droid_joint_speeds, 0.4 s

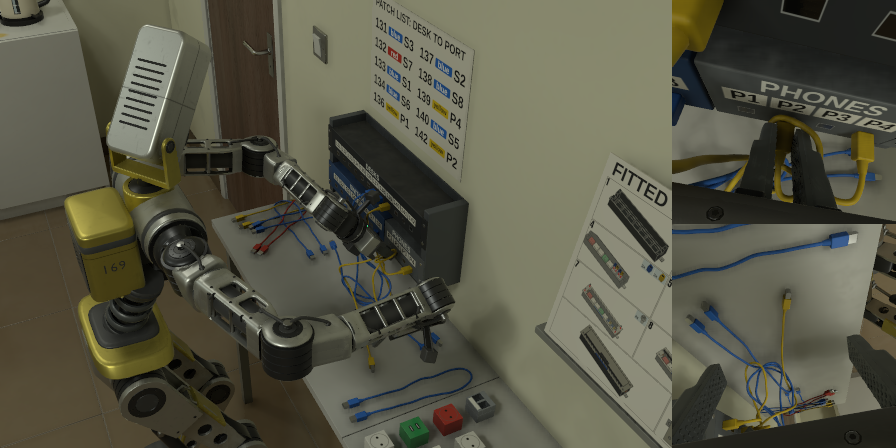R joints 102 80 -105 87 124 -83 -85, 411 -388 187, 2 53 -85, -100 3 0, 100. L joints 84 -10 -91 74 41 -84 -95, 529 -136 181, 70 -1 -72, -3 -100 -1, 14. Torso joints 376. Base. Camera -208 -1341 1245, 37 73 -57, 89 -45 0

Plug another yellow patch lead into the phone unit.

[0.00, 0.00, 0.00, -0.01, 0.00, 0.00, 0.00, 0.09, 0.00, -0.02, 0.01, -0.10, 0.01, 0.06, -0.06, 1.00, 0.000, 0.000, 0.000, 0.000]
